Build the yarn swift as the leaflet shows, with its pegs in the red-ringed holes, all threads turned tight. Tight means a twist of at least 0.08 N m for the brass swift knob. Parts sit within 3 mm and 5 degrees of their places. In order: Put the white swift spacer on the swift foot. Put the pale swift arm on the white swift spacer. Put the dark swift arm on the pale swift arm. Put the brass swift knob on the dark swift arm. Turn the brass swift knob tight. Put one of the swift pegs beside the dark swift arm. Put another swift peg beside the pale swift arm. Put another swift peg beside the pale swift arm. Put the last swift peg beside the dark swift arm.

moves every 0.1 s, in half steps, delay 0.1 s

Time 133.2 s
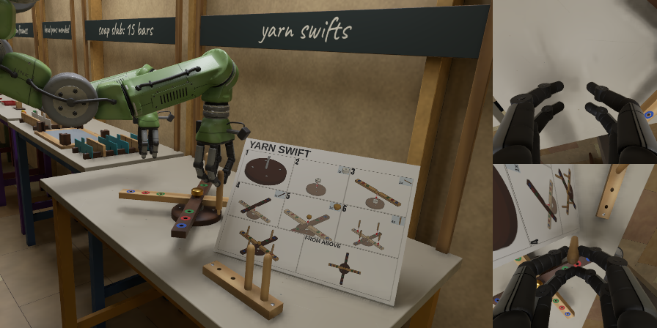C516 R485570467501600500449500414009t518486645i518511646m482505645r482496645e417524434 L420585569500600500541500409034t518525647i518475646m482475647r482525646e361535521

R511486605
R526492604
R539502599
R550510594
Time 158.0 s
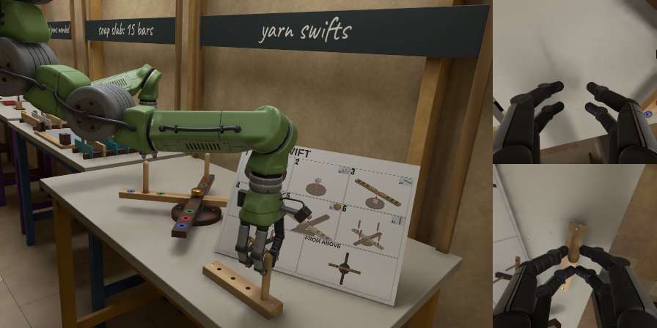C516 R512593410500600501448501414011t518486646i518512646m482505646r482494646e436527420 L420585569500600500541500409034t518525647i518475646m482475647r482525646e361535521

Ri500460473m500462471r500538471
hold
hold
hold
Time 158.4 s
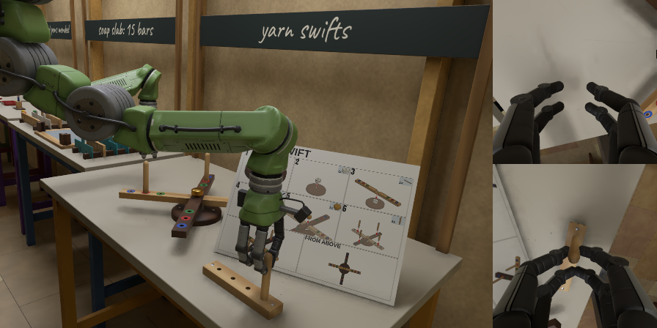C516 R512593410500600501448501414009t518487646i518512645m482504645r482495645e436527420 L420585569500600500541500409034t518525647i518475646m482475647r482525646e361535521

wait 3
R497486499
R497474499
R497466504
R493460513
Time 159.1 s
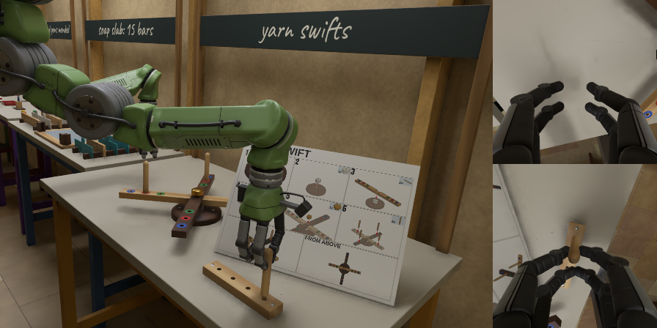C516 R512590410500600501448501414009t518487646i518512645m482504645r482495645e436527420 L420585569500600500541500409034t518525647i518475646m482475647r482525646e361535521

R482462534
R472466558
R463472579
R457476593
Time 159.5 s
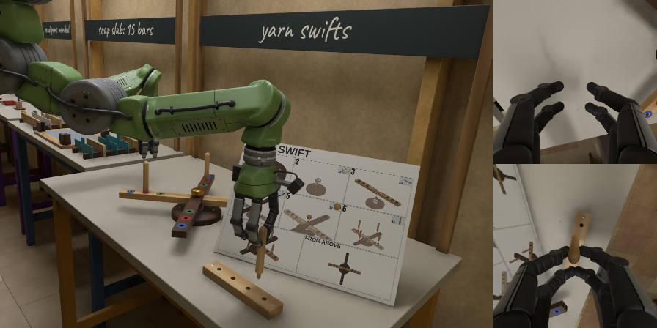C516 R508582419500600501448501414009t518487646i518512645m482504645r482495645e432525423 L420585569500600500541500409034t518525647i518475646m482475647r482525646e361535521

R455480599498500501500
R454482597
R452482596500500500500
R446482594
